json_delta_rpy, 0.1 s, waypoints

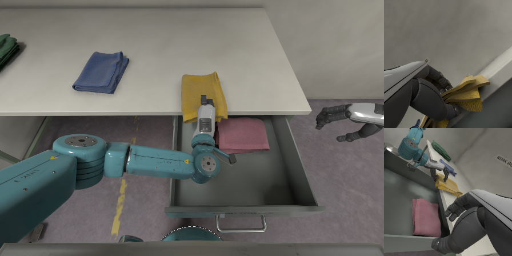R 418 -383 878, 13 20 -97, 52 82 24, 50, tips 15 15 125, 21 79 125, 4 80 125. L 541 -48 817, 80 -1 -60, -60 1 -80, 28, tips 15 -25 125, 21 -68 125, 4 -69 125. Base. Head 0 57. Camera 160 0 1294, 54 0 -84, 0 -100 0

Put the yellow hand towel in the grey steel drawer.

{"right": {"position": {"x": 0.2, "y": 0.6, "z": -0.6}, "thumb": {"thumb_x": 0.1, "thumb_y": -0.4, "thumb_z": 0.0}, "index": {"index_x": 0.0, "index_y": 0.2, "index_z": 0.0}, "middle": {"middle_x": 0.0, "middle_y": 0.2, "middle_z": 0.1}}, "left": {"position": {"x": -1.1, "y": 0.0, "z": 1.6}, "rotation": {"roll": 0.0, "pitch": 0.5, "yaw": 0.0}, "grip": 0.00, "thumb": {"thumb_x": 2.8, "thumb_y": -27.6, "thumb_z": -9.4}, "index": {"index_x": -1.0, "index_y": 17.1, "index_z": -5.1}, "middle": {"middle_x": 0.0, "middle_y": 9.7, "middle_z": -3.1}}, "base": {"forward": 0.0, "left": 0.2, "turn_left": 0.0}, "head": {"pan": 0.0, "tilt": -0.5}}
